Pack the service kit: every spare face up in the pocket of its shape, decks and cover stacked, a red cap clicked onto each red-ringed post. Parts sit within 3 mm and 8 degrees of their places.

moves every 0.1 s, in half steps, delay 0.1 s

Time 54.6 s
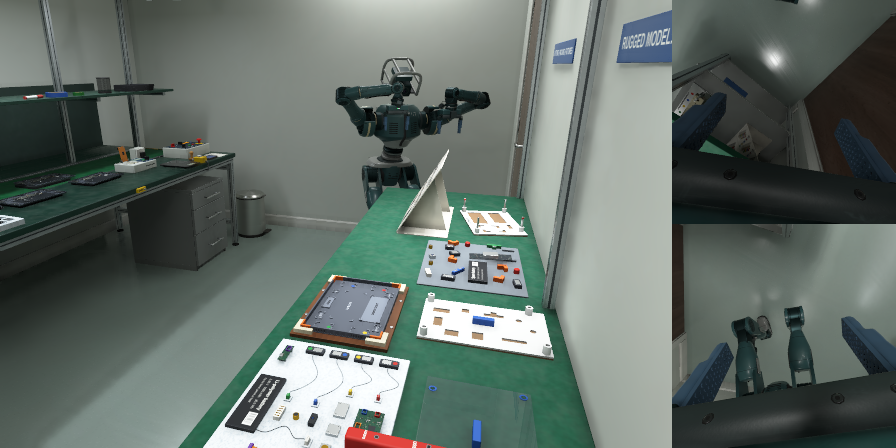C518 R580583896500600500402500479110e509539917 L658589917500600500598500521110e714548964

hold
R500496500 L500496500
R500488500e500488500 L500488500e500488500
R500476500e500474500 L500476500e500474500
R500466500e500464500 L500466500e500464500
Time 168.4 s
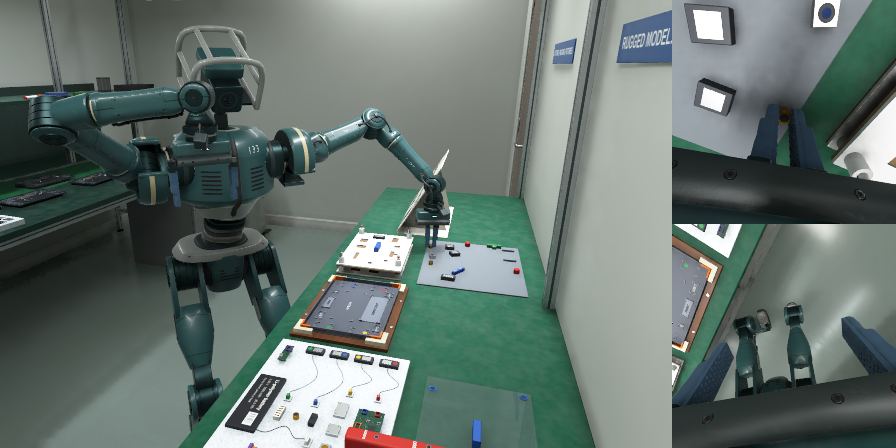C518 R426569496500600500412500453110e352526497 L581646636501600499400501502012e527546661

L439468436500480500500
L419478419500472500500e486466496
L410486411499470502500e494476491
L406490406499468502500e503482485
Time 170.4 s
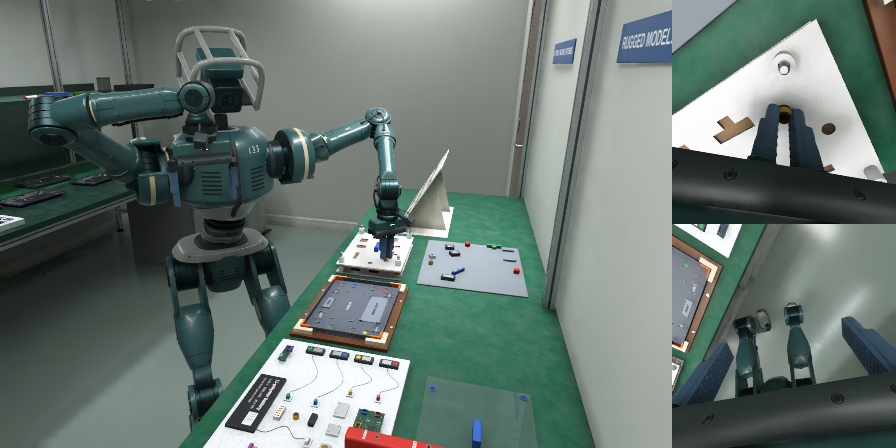C518 R426569496500600500412500453110e352526497 L537641591501600500412501452012e532545654

L500508500
L500506500
hold
hold
L500502500500500500510
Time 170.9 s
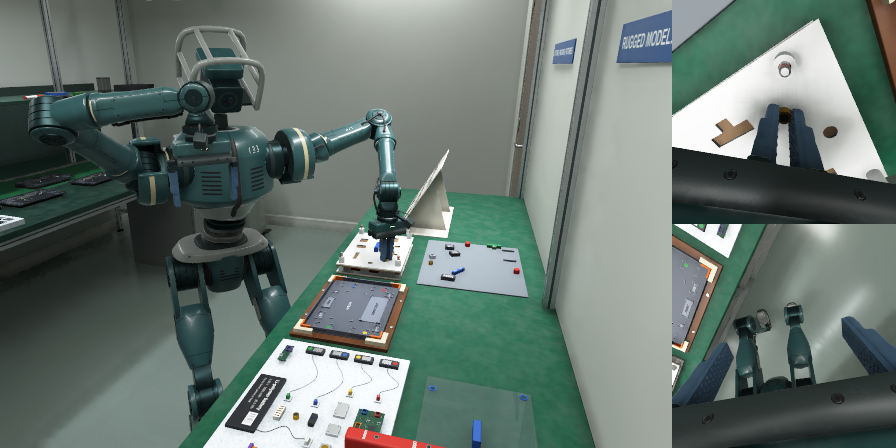C518 R426569496500600500412500453110e352526497 L537642591501600500412501452012e532546653

hold
hold
hold
L500490500
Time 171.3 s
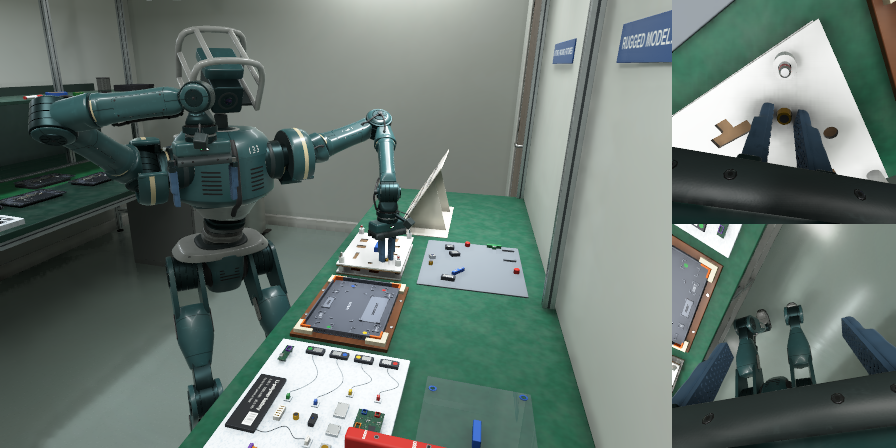C518 R426569496500600500412500453110e352526497 L537642591501600500412501452022e533546653

L500474500
L518472505
L553486513
L582500520
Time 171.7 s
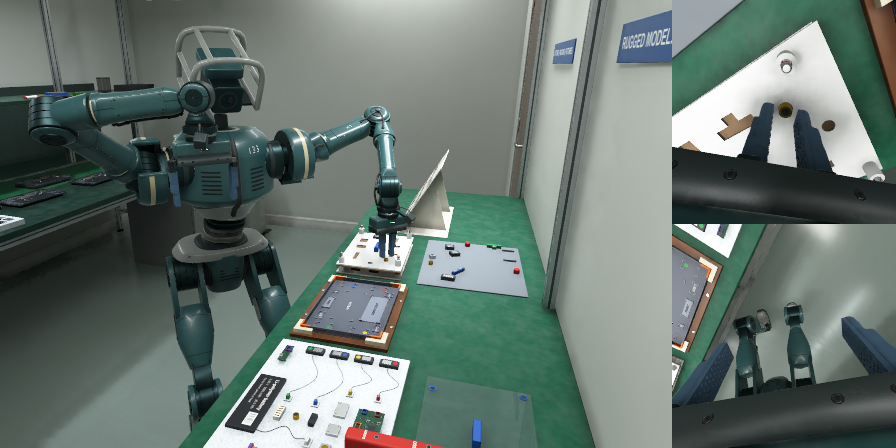C518 R426569496500600500412500453110e352526497 L539638592501600500412501452022e531543654

L599506524
L601510525
L594514525
L581516522500500500504
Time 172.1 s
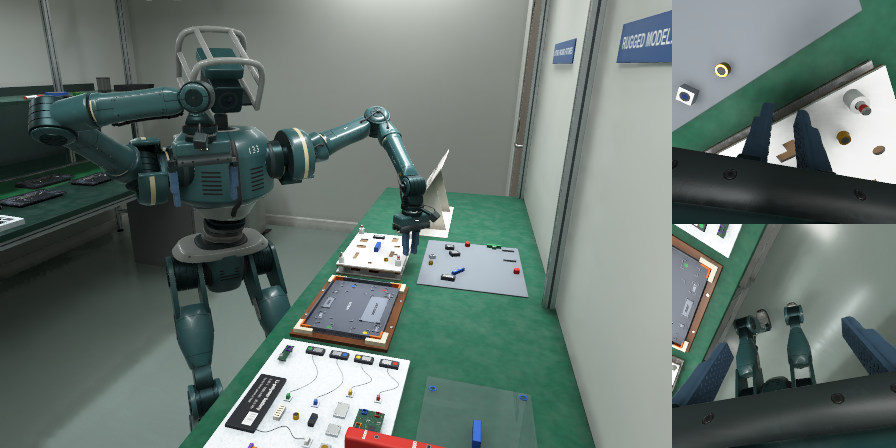C518 R426569496500600500412500453110e352526497 L559639597500600500412500452022e531545654

L566514516
L546516510
L523520505
L508516503
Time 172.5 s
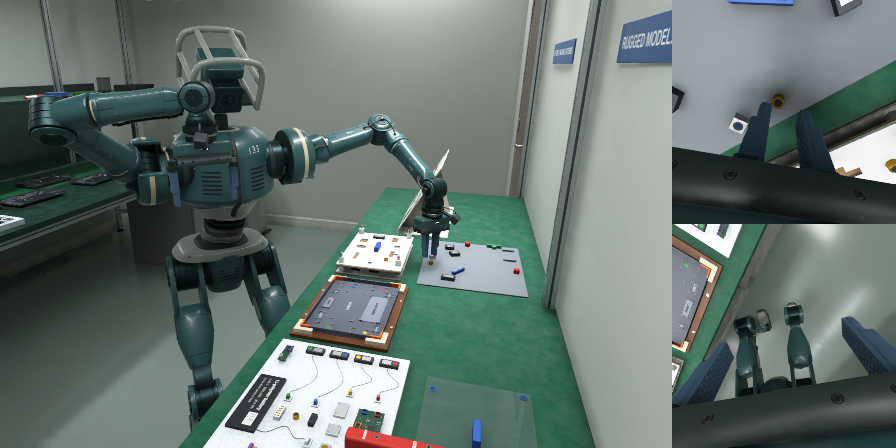C518 R426569496500600500412500453110e352526497 L573642601500600499412500452026e534551653

L502508501
hold
hold
hold
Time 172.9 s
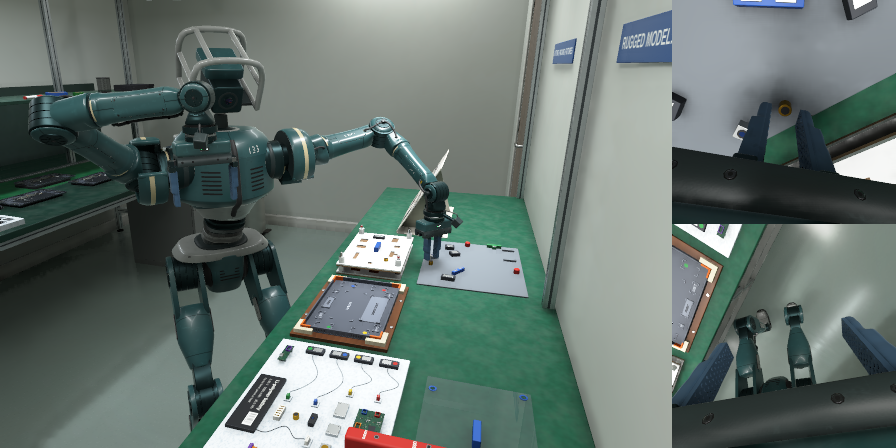C518 R426569496500600500412500453110e352526497 L574644601500600500412500452026e535553652

L500504500501500498500
L500508500
L499510497
L500512500
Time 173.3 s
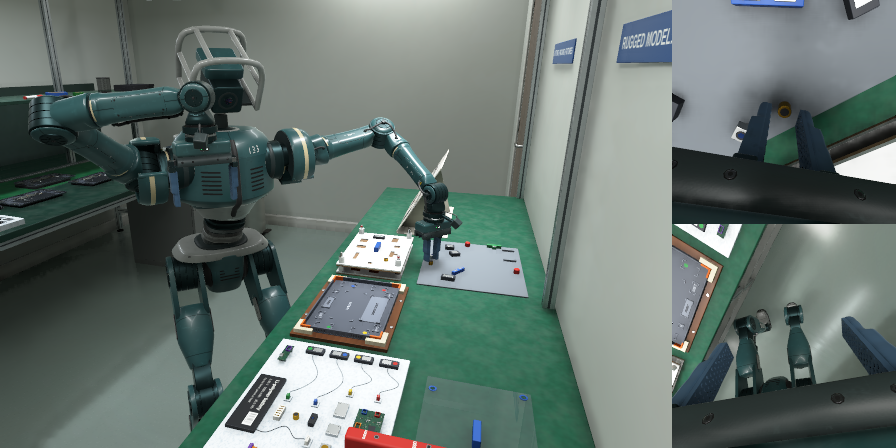C518 R426569496500600500412500453110e352526497 L574645601501600500412501452026e535553652

L500512500
L500510500
hold
hold
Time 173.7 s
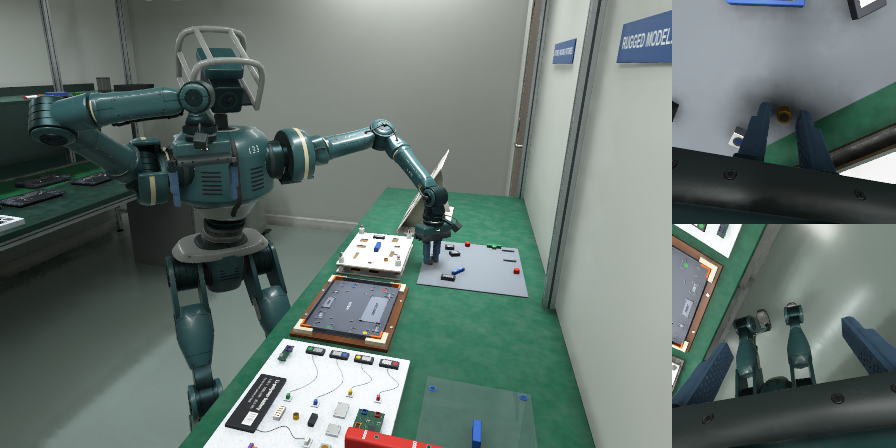C518 R426569496500600500412500453110e352526497 L574648601501600500412501452026e535554652

L500500500500500500474
hold
hold
hold
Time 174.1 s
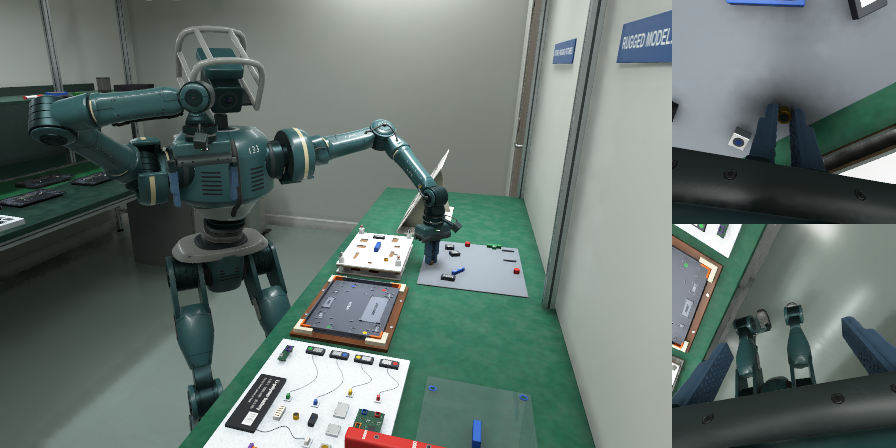C518 R426569496500600500412500453110e352526497 L574648601501600500412501452013e535555652

hold
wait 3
L500484500
L494466498
L468458491
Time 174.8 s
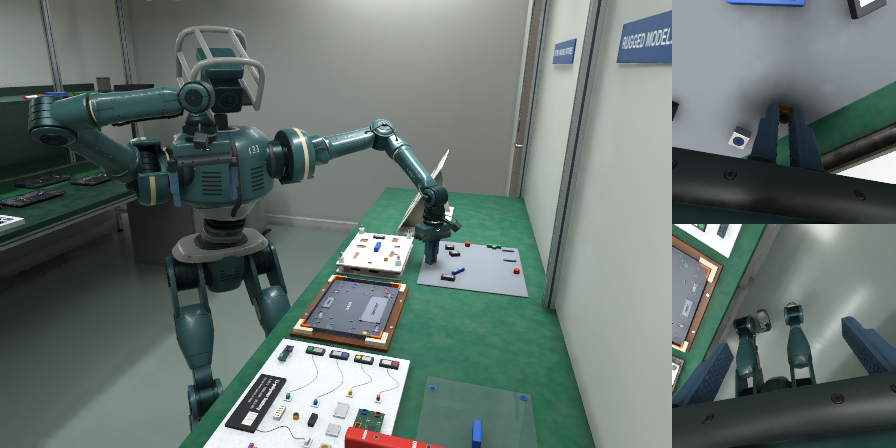C518 R426569496500600500412500453110e352526497 L574647601501600500412501452012e535554652

L437460483
L413464477
L399472472
L391484470
